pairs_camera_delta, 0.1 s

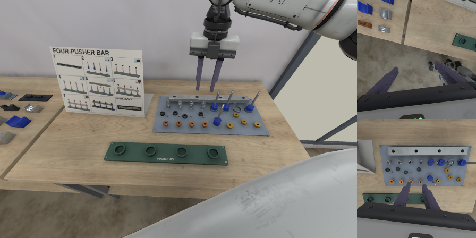R 99 -119 472, -1 65 76, 98 14 -11, 40. L -526 88 219, 0 64 77, 94 -26 22, 128. Base. Head -20 50. Camera 480, 0 -64 -77

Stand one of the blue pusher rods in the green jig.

R: position x=+41 y=-13 z=+41 rotation rx=+0.6 ry=+3.9 rz=+4.3 | L: position x=+0 y=+0 z=+0 | base forward=+0 left=+0 turn_left=+0.0 | head pan=+0.1 tilt=+0.0
